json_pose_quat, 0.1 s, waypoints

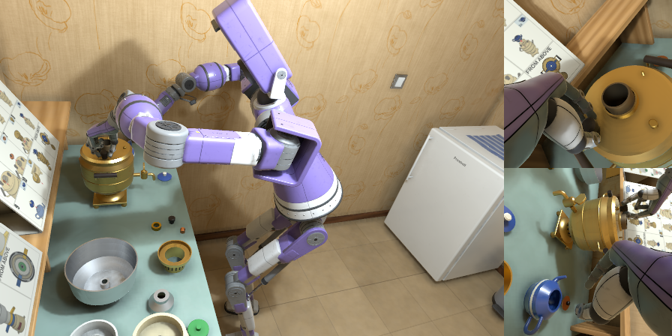R 511 -309 202, 63 -17 -76, 25 97 0, 14, tips 15 26 124, 15 67 125, 6 44 75, -10 41 66. L 589 20 244, 0 1 -100, -99 16 1, 17, tips 16 -30 124, 23 -63 125, 5 -62 125, -10 -41 57. Base. Camera 267 1000 909, -14 -82 -56, -99 6 16
{"right": {"position": [0.511, -0.309, 0.202], "rotation": [0.343, 0.120, 0.930, -0.046], "gripper": 0.014, "thumb": [0.015, 0.026, 0.124], "index": [0.015, 0.067, 0.125], "middle": [0.006, 0.044, 0.075], "ring": [-0.010, 0.041, 0.066]}, "left": {"position": [0.589, 0.020, 0.244], "rotation": [0.002, -0.649, 0.760, 0.006], "gripper": 0.017, "thumb": [0.016, -0.030, 0.124], "index": [0.023, -0.063, 0.125], "middle": [0.005, -0.062, 0.125], "ring": [-0.010, -0.041, 0.057]}, "base": [0.000, 0.000, 0.000]}

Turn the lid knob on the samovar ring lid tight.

{"right": {"rotation": [0.343, 0.120, 0.930, -0.047], "index": [0.015, 0.068, 0.125], "middle": [0.007, 0.044, 0.074]}, "left": {"position": [0.589, 0.020, 0.245], "rotation": [0.000, -0.406, 0.914, 0.002], "gripper": 0.003, "thumb": [0.015, -0.046, 0.119], "index": [0.022, -0.054, 0.122], "middle": [0.005, -0.054, 0.121], "ring": [-0.011, -0.043, 0.056]}, "base": [-0.001, 0.000, 0.000]}
